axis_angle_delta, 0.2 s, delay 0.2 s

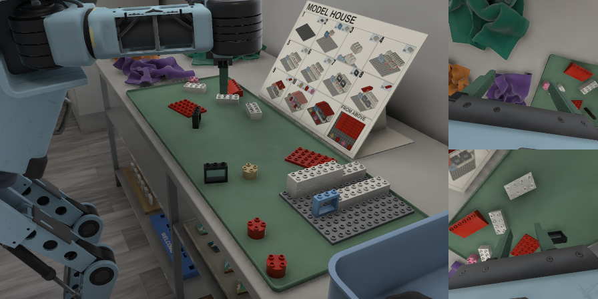R 485 -107 82, 1 0 -100, -46 -89 0, 46. L 564 241 162, 0 0 -100, 0 -100 0, 110. Base. Camera 21 -1059 490, 38 78 -50, 90 -44 0

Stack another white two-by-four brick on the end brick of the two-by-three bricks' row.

right position: -0.6 10.0 -0.1; rotation: 0.03 0.00 -1.00 7.1
left position: 0.0 0.0 0.0; rotation: -0.69 -0.72 -0.04 0.1
base: 0.0 0.0 0.0
